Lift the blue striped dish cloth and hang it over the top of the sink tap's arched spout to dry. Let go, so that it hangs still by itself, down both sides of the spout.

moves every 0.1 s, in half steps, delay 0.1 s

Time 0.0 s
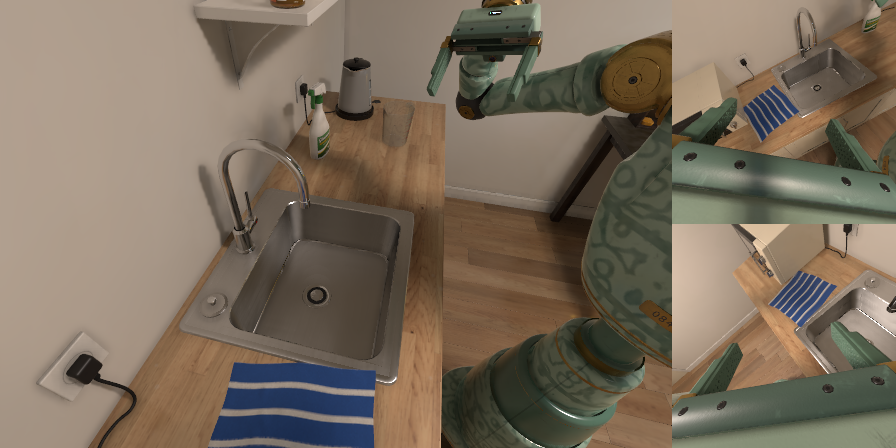C545 R552552370461563433425520563110e585582436 L587534273428556541567541562110e654549202

hold
E493490
E477469
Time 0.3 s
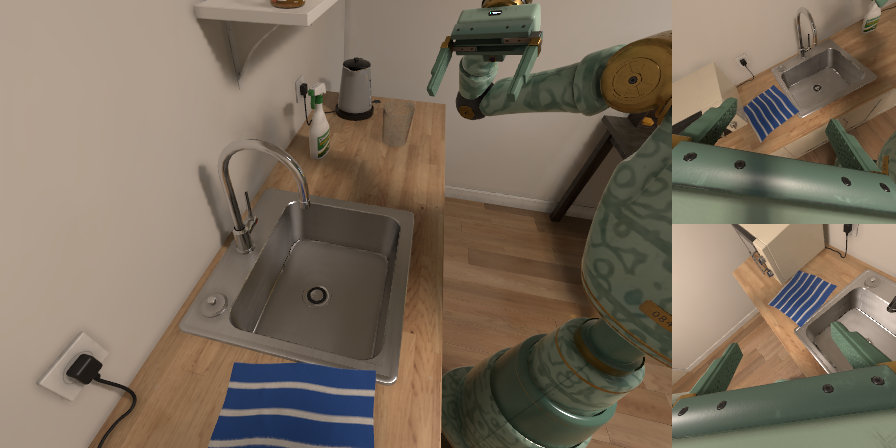C545 R552552370461563433425520563110e585582436 L587534273428556541567541562110e654549202

E462448
E457441
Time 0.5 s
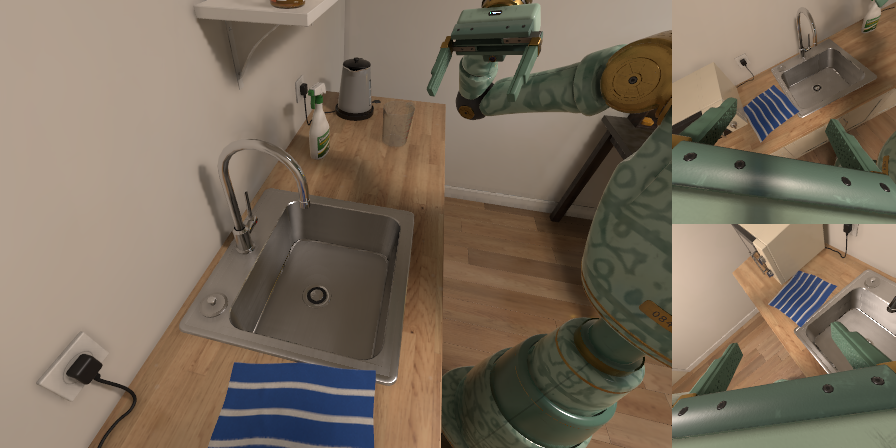C545 R552552370461563433425520563110e585582436 L587534273428556541567541562110e654549202

E468456
hold
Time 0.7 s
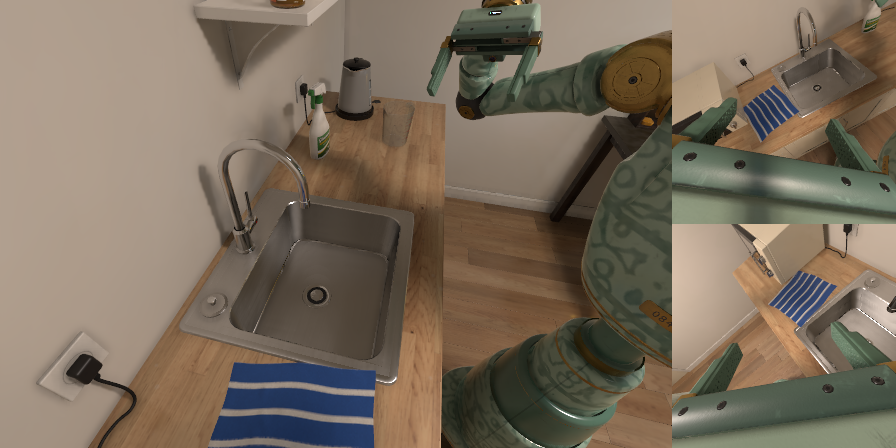C545 R552552370461563433425520563110e585582436 L587534273428556541567541562110e654549202

hold
hold
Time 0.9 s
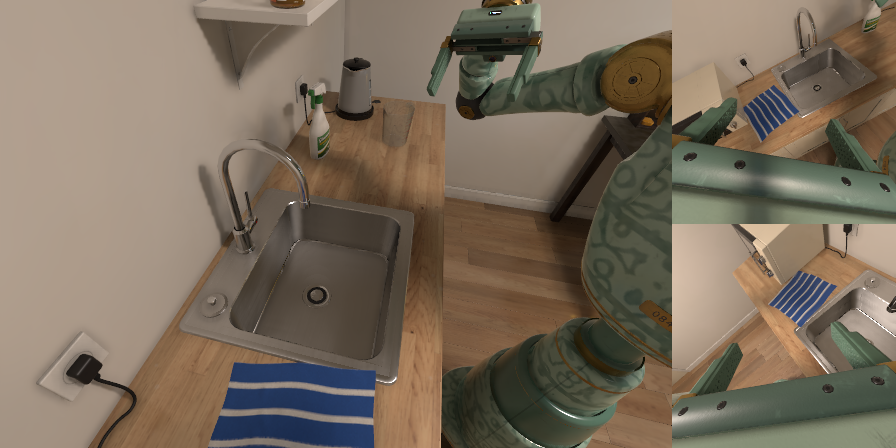C545 R552552370461563433425520563110e585582436 L587534273428556541567541562110e654549202

hold
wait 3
R500508500e506504506 L500508500e506500498
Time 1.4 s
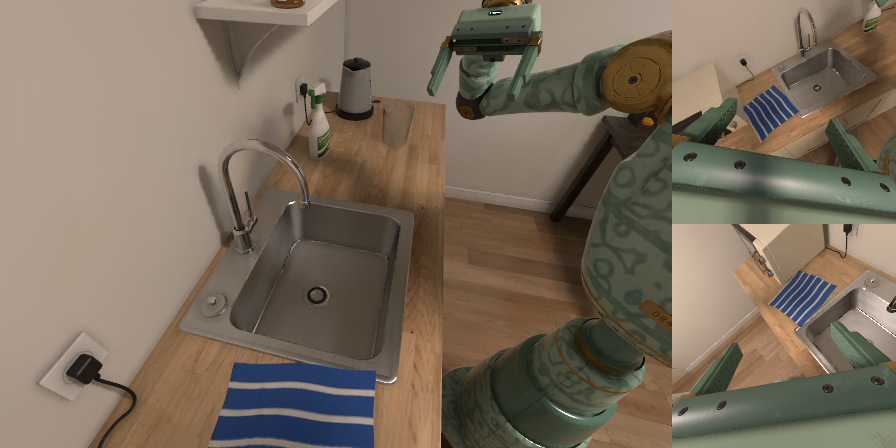C545 R552552370461563433425520563110e585582436 L587534273428556541567541562110e654549202

R500522500e513514513 L500522500e512508493
R502536500e513528513 L502538500e513520491
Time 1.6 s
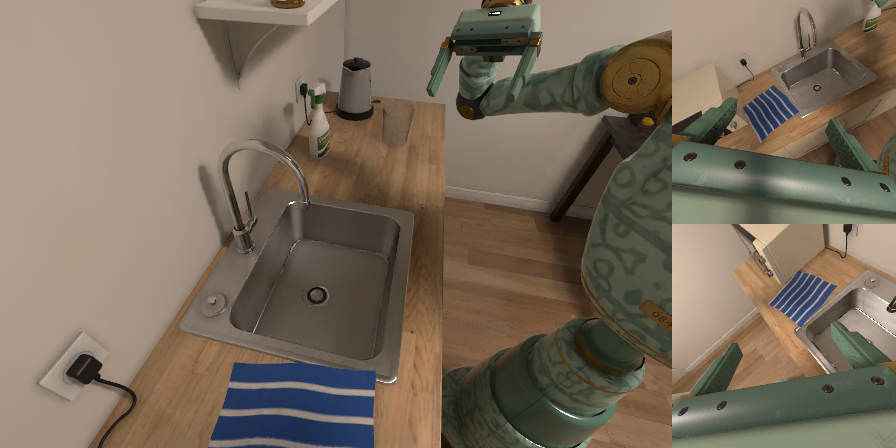C545 R551553370461563433425520563110e585583437 L587535273428556541567541562110e655549202

R500548500e515540511 L500548500e513530491
R500552500e515546507 L500552498e510536493
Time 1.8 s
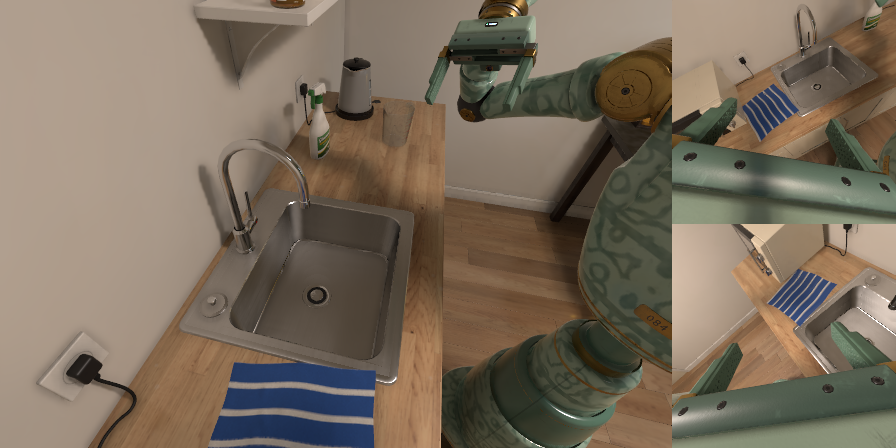C545 R552557370461563433425520563110e587586438 L587539273428556541567541562110e657552201

R500546500e508542505 L500548500e506538494
R500540500e502538504 L500540500e502534496
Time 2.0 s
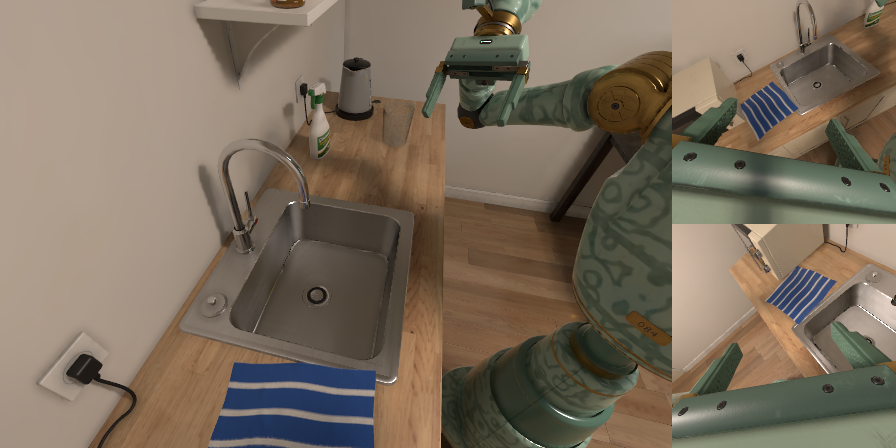C545 R551563370461563433425520563110e589591439 L587545273428556541567541562110e658556200

R500542500e504538504 L500540500e502534496
R500540500e504538504 L502540500e502532494
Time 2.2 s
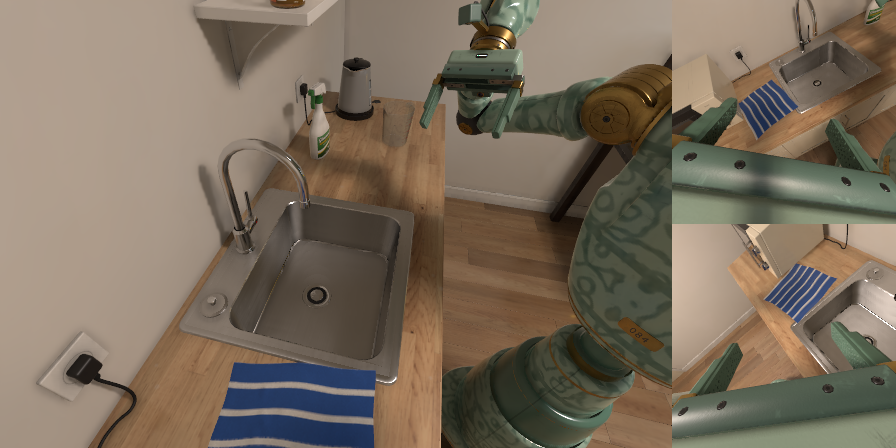C545 R551568369461563433425520563110e589595439 L587550273428556541567541562110e658560199

R502532502e498532504 L502532500e500528496
R502516502e494518504 L502514502e498514498
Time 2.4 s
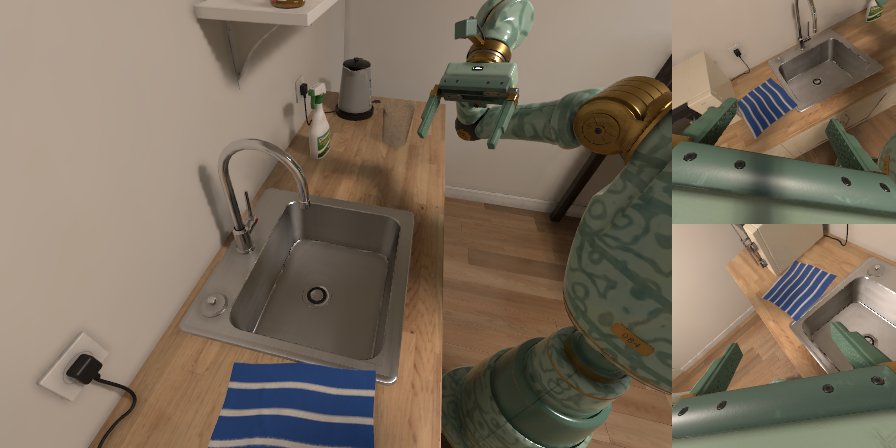C545 R551572369461563433425520563110e590599440 L587555273428556541567541562110e658563199

Re496504504 L502502502
hold
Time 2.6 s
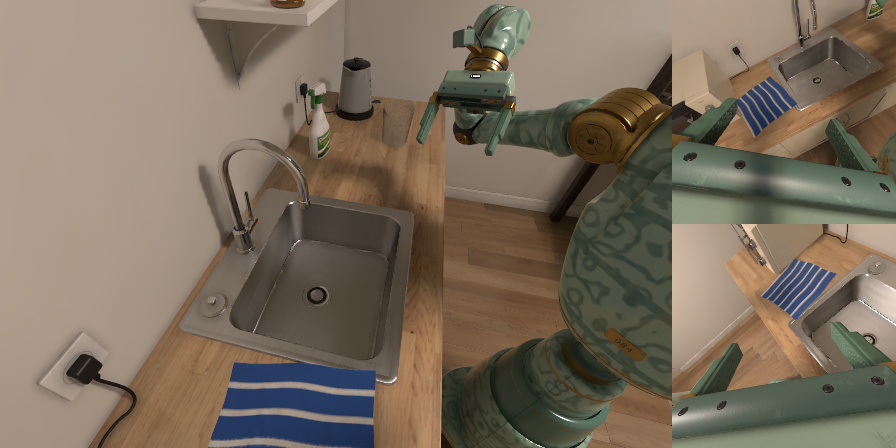C545 R551574370461563433425520563110e589602440 L587557273428556541567541562110e658565198

R502500500
hold
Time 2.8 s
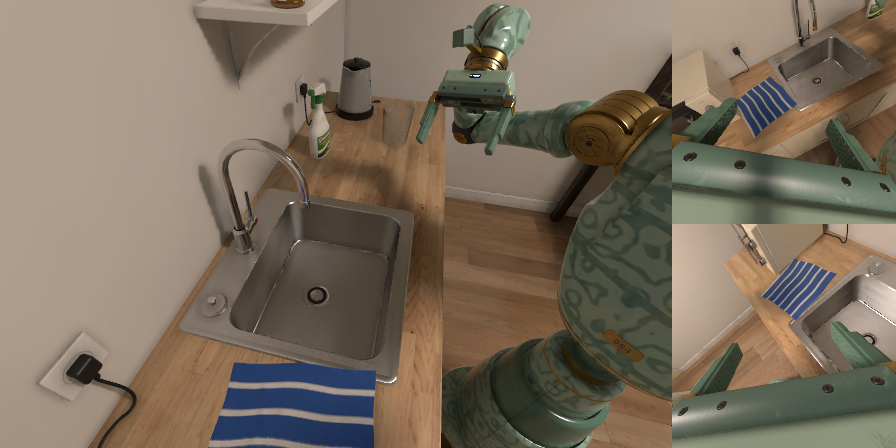C545 R551574370461563433425520563110e589601440 L587557273428556541567541562110e658565198

hold
R490512499500502500500
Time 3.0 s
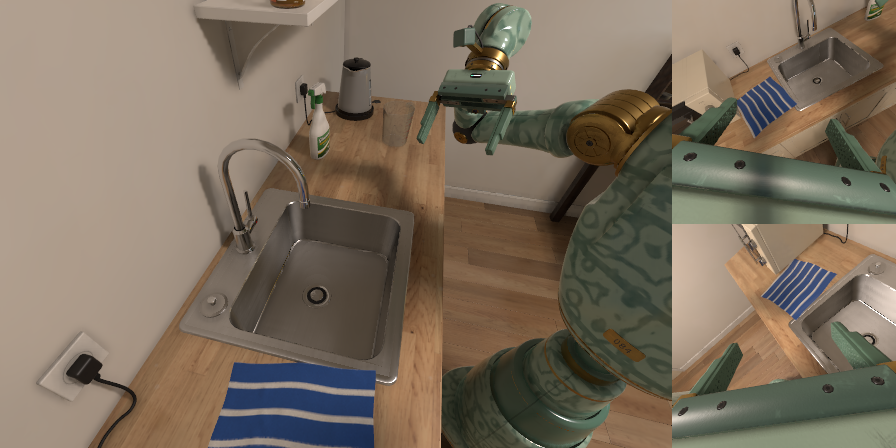C545 R552574370461563433425520563110e589601440 L587557273428556541567541562110e658565198

R476528496500504500497
R459548491502504498500
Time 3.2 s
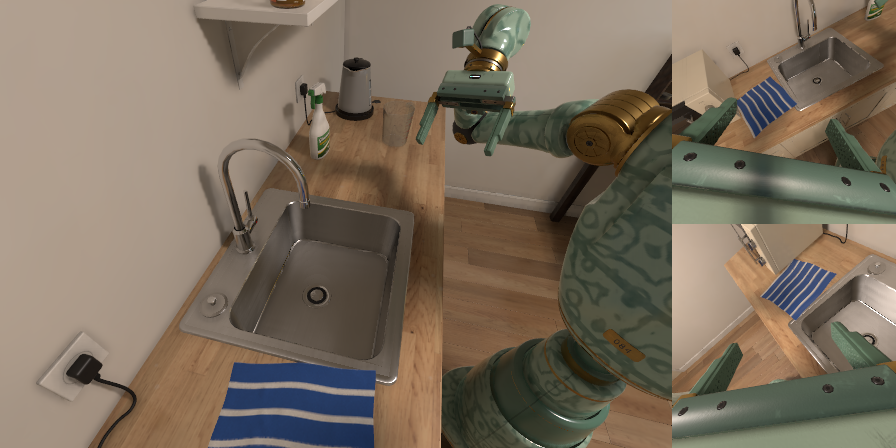C545 R551575369461563433425520563110e589602440 L587557273428556541567541562110e658565198

R443564486504508498494
R434574479506512498500
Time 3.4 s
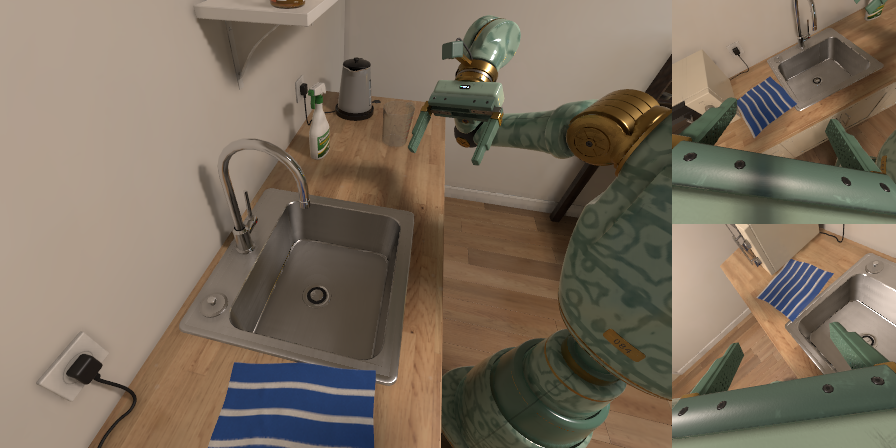C545 R546580368460564434426521564107e591604440 L587557273428556541567541562110e658565198

R432578471508512497492
R433578463508514495500
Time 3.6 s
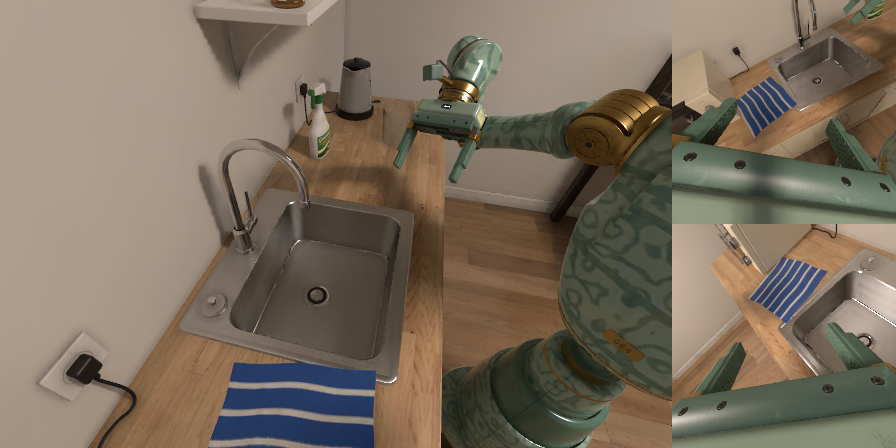C545 R541586367459565436428520567101e592605440 L587557273428556541567541562110e658565198

R435576457508518495489
R438570450508520495500
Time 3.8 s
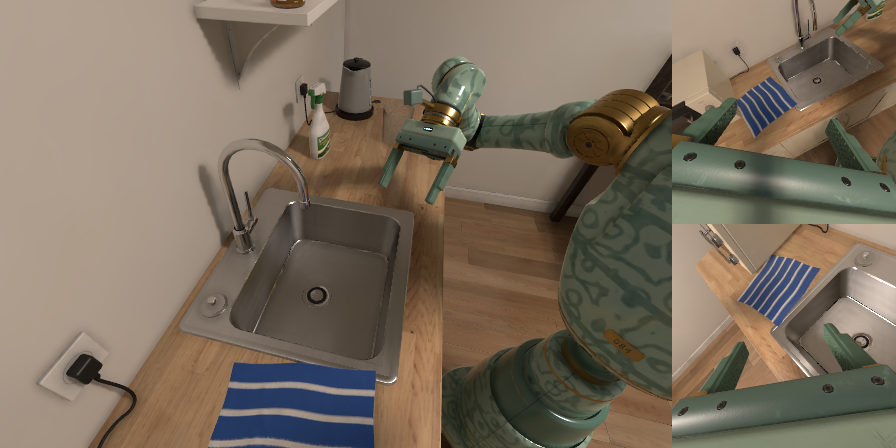C545 R532597362457568441433520571093e590605439 L587557273428556541567541562110e658565198

R442566442510522495488e438466480
R448562440510522495500e430468469
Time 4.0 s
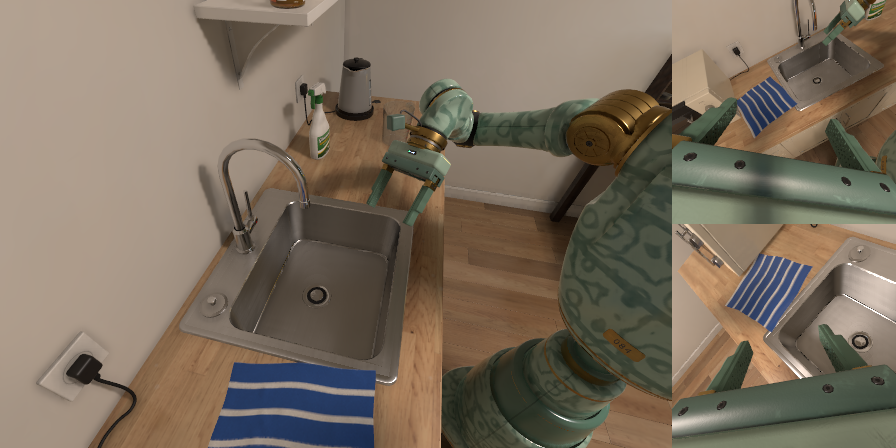C545 R525605357454570446438519576082e585602438 L587557273428556541567541562110e658565198

R454554439510522495500e428490451
R456548439510522495489e431518429
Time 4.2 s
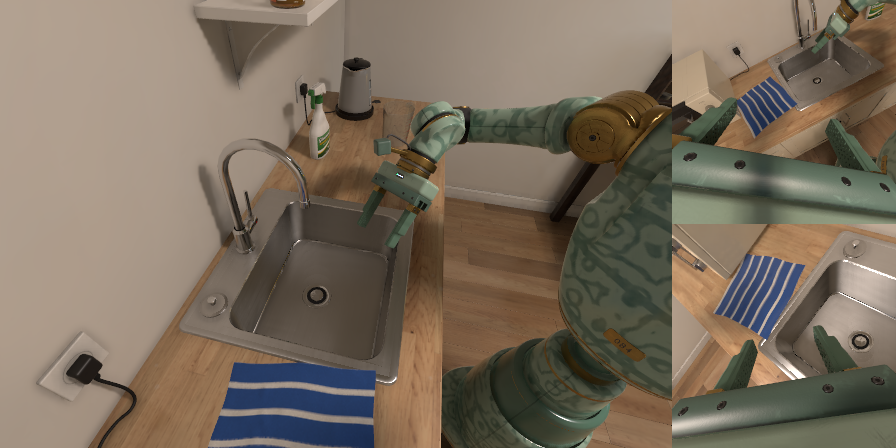C545 R519612350452574452445517582070e577598435 L587557273428556541567541562110e658565198

R453544431510524493500e427520411
R450542423512524493492e423496407
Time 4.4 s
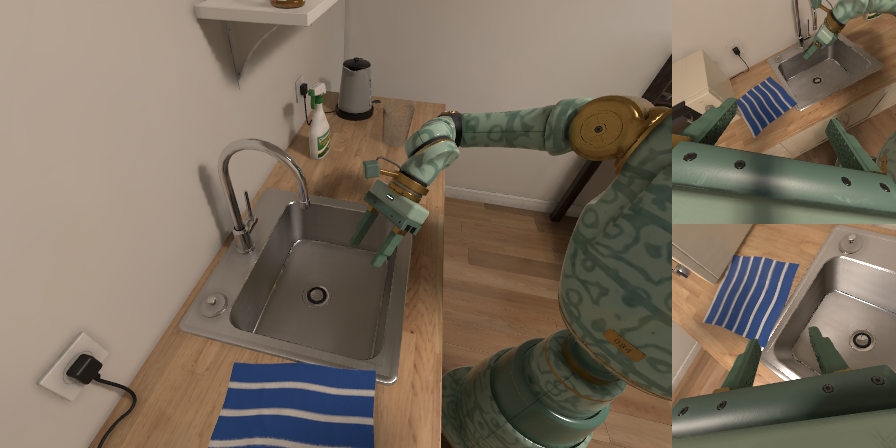C545 R514617343450576459453515587059e569600427 L587557273428556541567541562110e658565198

R450536423512524495500e424464415
R453534429510524495496e432450423
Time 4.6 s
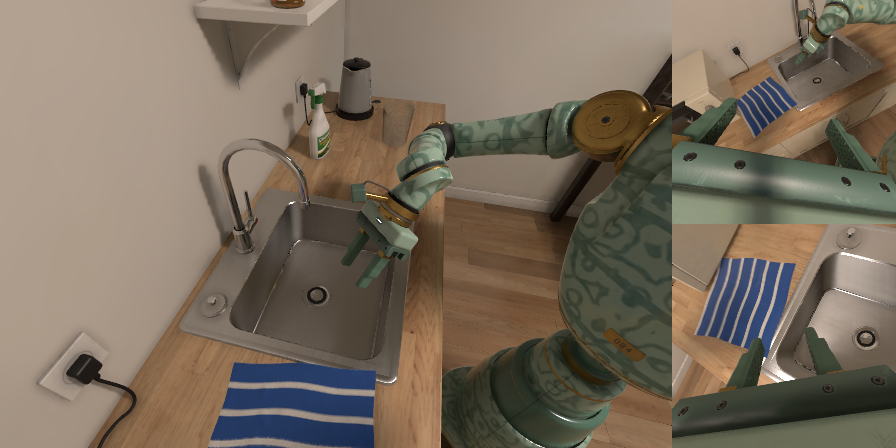C545 R508622335449580467461513591051e561600417 L587557273428556541567541562110e658565198

R453540433510524495500e440450412
R451544431510522495500e451466399
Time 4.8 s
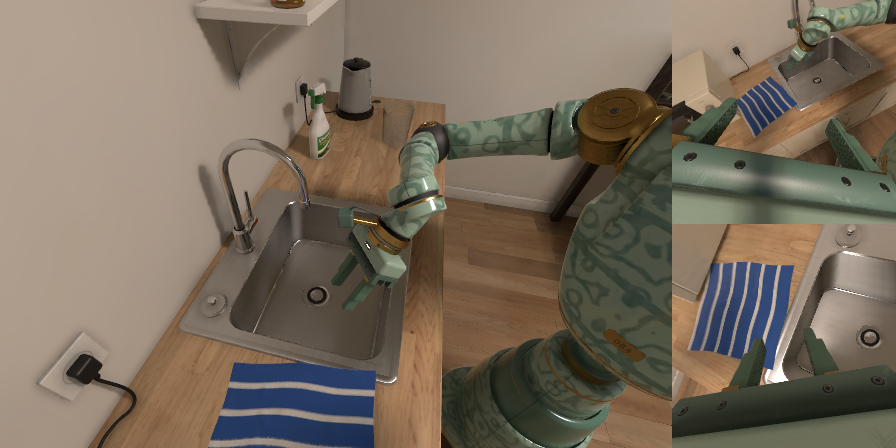C545 R503627327448582475470510595047e553595408 L587557273428556541567541562110e658565198

R453552431510522495500e466484392
R457562433508522495500e478494389
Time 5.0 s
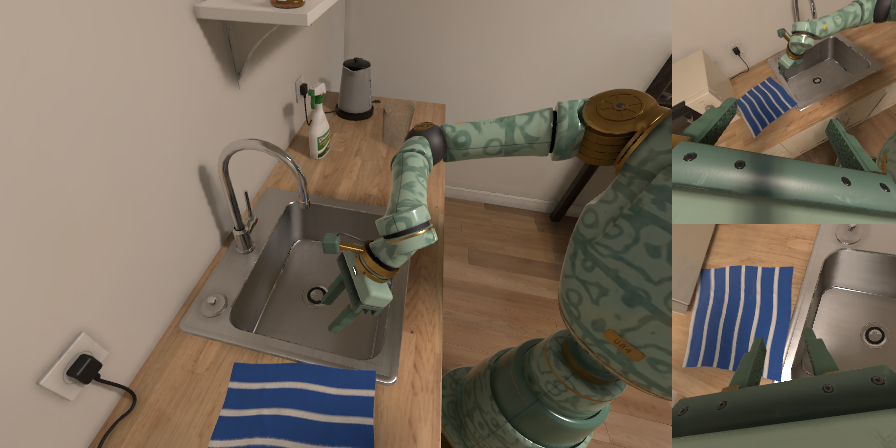C545 R498632319448584483478507597047e548591397 L587557273428556541567541562110e658565198

R462572441508520495500e489498397
R466582452506516498500e497502404
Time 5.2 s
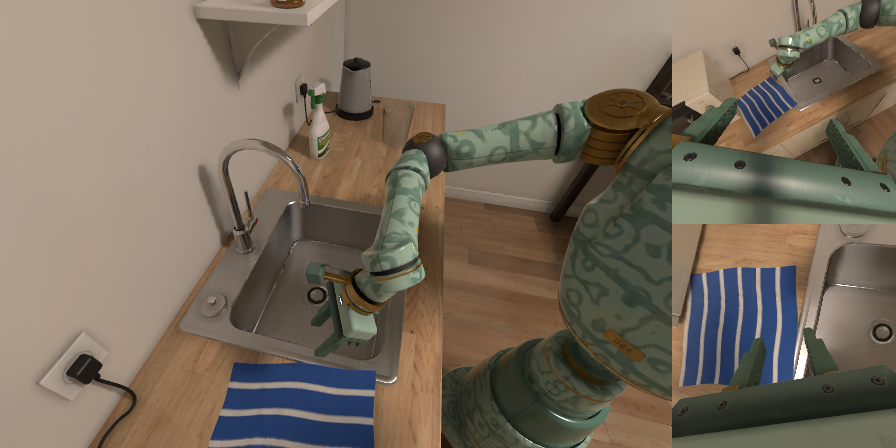C545 R493639311449586490486503599047e545590385 L587557273428556541567541562110e658565198

R473584466504510500500e504504419
R478582477e507508435
